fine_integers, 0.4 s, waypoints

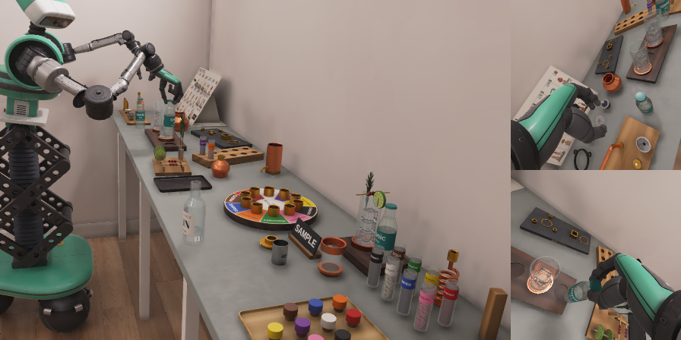R 550 -171 216, 0 0 -100, 100 -6 0, 16, tips 15 30 124, 23 59 125, 7 62 125, -10 43 56, -22 42 51. L 521 359 239, 0 -1 -100, -82 57 0, 40, tips 15 -19 124, 24 -75 125, 6 -75 125, -10 -40 66, -21 -39 60. Base. Camera 177 -2134 568, 35 89 -30, 94 -34 7
54965,-17086,21582,-22909,-21477,27,1590,1476,2993,12417,2314,5921,12497,650,6246,12492,-1004,4345,5614,-2196,4215,5072,52064,35867,23916,14462,-27796,141,4030,1518,-1936,12404,2382,-7458,12537,643,-7474,12546,-986,-4031,6626,-2117,-3893,6002,0,0,0

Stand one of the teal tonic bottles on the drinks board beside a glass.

55750,-14305,18483,-22100,-22337,-63,68,1665,4904,11816,2104,4744,12036,572,5383,12085,-1014,4368,5609,-2160,4215,5063,52028,35848,23935,14461,-27797,154,3997,1478,-1870,12413,2381,-7434,12539,641,-7438,12515,-987,-4031,6627,-2049,-3900,5935,3,-1,0
